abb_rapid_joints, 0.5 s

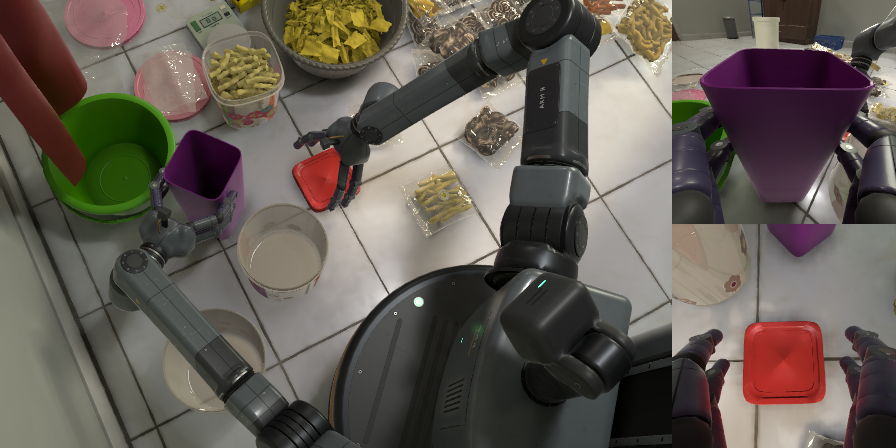R joints -35 99 -15 110 113 -14 40, 468 -451 60, 35 36 -87, 71 -71 0, 151, tips 22 -88 176, 22 88 176, -22 87 176, -22 -88 176. L joints 45 -9 -31 47 87 -70 7, 686 -266 226, -13 -94 -30, -99 13 0, 120, tips 22 71 177, 22 -68 176, -22 -67 176, -22 69 176. Torso joints 12. Camera 334 192 1632, 4 -32 -95, -95 -29 6
T_ROB_R: MoveAbsJ [-35.0,98.8,-14.9,110.5,112.6,-14.3,40.5], vmax, fine, tool0;
T_ROB_R: g_MoveTo 151.3;
T_ROB_R: Set_thumb [22.1,-87.6,175.9];
T_ROB_R: Set_index [22.1,87.6,175.9];
T_ROB_R: Set_middle [-22.1,87.5,175.8];
T_ROB_R: Set_ring [-22.1,-87.5,175.9];
T_ROB_L: MoveAbsJ [45.2,-9.1,-31.5,46.7,87.1,-70.0,7.2], vmax, fine, tool0;
T_ROB_L: g_MoveTo 120.0;
T_ROB_L: Set_thumb [22.1,70.7,176.8];
T_ROB_L: Set_index [22.1,-68.4,176.4];
T_ROB_L: Set_middle [-22.1,-67.1,176.5];
T_ROB_L: Set_ring [-22.1,69.2,176.1];
Set_torso [12.2];

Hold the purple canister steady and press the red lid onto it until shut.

T_ROB_R: MoveAbsJ [-36.5,98.4,-13.8,110.5,110.9,-13.8,41.8], vmax, fine, tool0;
T_ROB_R: Set_thumb [22.1,-88.1,176.1];
T_ROB_R: Set_index [22.1,87.2,176.5];
T_ROB_R: Set_middle [-22.1,88.1,175.4];
T_ROB_R: Set_ring [-22.1,-88.1,175.4];
T_ROB_L: MoveAbsJ [45.2,-9.1,-31.4,46.6,87.1,-70.0,7.0], vmax, fine, tool0;
T_ROB_L: g_MoveTo 105.0;
T_ROB_L: Set_thumb [22.1,61.2,178.1];
T_ROB_L: Set_index [22.1,-49.6,177.2];
T_ROB_L: Set_middle [-22.1,-50.2,177.5];
T_ROB_L: Set_ring [-22.1,47.7,177.1];
